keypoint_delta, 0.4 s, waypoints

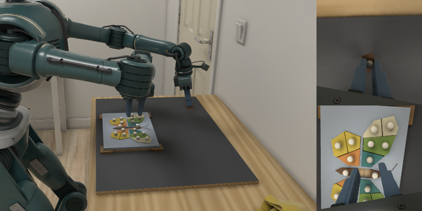R -68 490 1147, -11 97 20, 89 1 45, 33. L 142 503 1299, 20 98 -1, -9 1 -100, 11. Base. Camera 571, 1 37 93, 100 -4 0

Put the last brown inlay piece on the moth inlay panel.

R529490379495499500503499504 L460498480471500484494501449 B500500500
